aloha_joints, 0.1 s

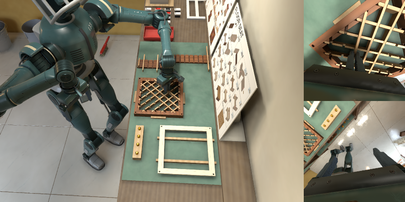R joints 128 66 -98 113 -65 108 -130, 360 -298 1188, 0 0 -100, 0 -100 0, 110. L joints 75 40 -87 94 -101 84 38, 480 185 899, -1 0 -100, -27 -96 0, 5. Torso joints 431. Base. Camera 972 -673 2057, -35 51 -79, 84 55 -2
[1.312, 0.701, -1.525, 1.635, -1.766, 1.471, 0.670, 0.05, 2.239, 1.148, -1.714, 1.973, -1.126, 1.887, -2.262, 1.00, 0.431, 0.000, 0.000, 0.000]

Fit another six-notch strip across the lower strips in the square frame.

[1.302, 0.699, -1.530, 1.630, -1.775, 1.460, 0.668, 0.00, 2.239, 1.148, -1.714, 1.973, -1.126, 1.887, -2.262, 1.00, 0.431, 0.000, 0.000, 0.000]
